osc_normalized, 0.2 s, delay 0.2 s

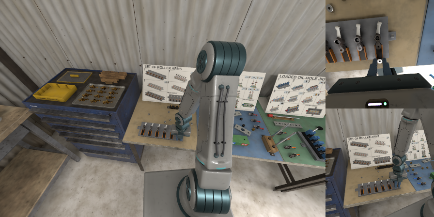R 379 11 37, -1 0 -100, -21 -98 0, 14. Base. Head -4 48. Camera 2 145 756, 67 -5 -74, -7 -100 0

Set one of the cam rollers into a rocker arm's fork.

[0.042, -0.009, -0.008, 0.000, 0.000, 0.000, 0.81, 0.000, 0.000, 0.000, 0.000, 0.000]
